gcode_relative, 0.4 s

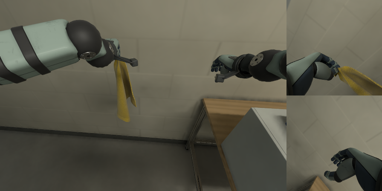R 562 -270 476, 36 -1 -93, 93 0 36, 33, tips 12 16 104, 17 62 105, 3 62 105, -11 63 102. L 626 103 511, 50 2 -86, -86 -4 -50, 0, tips 12 -41 101, 19 -47 105, 4 -47 106, -11 -41 103. Base. Head 0 43. Camera 142 0 766, 73 0 -69, 0 -100 0

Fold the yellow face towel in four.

T1 G91 G1 X-3.4 Y0.2 Z1.6
T2 G91 G1 X-3.5 Y0.3 Z1.8
M100 (base) -64.6 -9.5 3.7
